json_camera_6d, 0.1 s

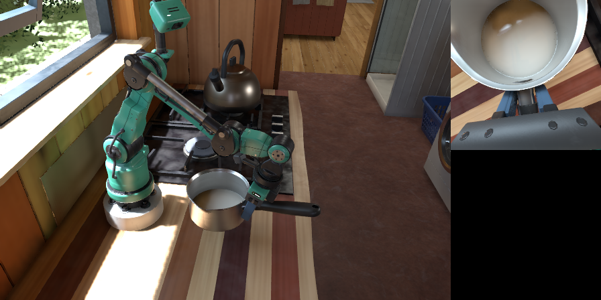R 52 128 740, -28 72 63, 43 -50 75, 25. Camera 1529, 1 -83 -56
{"arm": {"position": [0.052, 0.128, 0.740], "rotation": [-0.859, -0.480, 0.176, 0.431, -0.496, 0.754], "gripper": 0.025}}

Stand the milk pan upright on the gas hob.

{"arm": {"position": [0.040, 0.103, 0.762], "rotation": [-0.783, -0.557, 0.277, 0.564, -0.448, 0.693], "gripper": 0.000}}
